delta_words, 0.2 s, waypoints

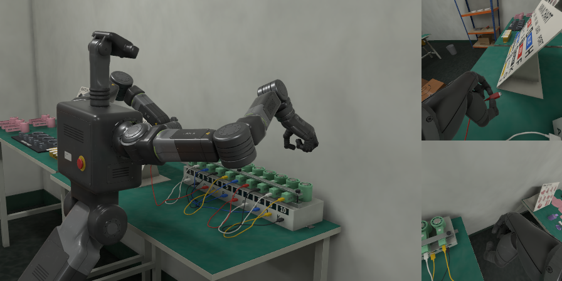R 284 451 1650, -5 96 29, 98 10 -18, 11, tips 17 29 107, 18 66 107, 6 44 74, -10 40 66, -22 39 59. L -228 646 2152, 10 90 43, 97 1 -23, 2, tips 18 -34 106, 19 -58 108, 7 -45 64, -10 -42 57, -21 -41 52. Base. Camera 776, 0 25 97, 100 -1 0

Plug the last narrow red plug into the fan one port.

R left 1 down 1 near 1 tipaway 0t500500500i500500500m500500500r500500500l500500500 L right 69 down 2 away 41 tipaway 1 cw 27 tipright 1 close 2t501494497i501507496m500501501r500499499l500499499 B500500500
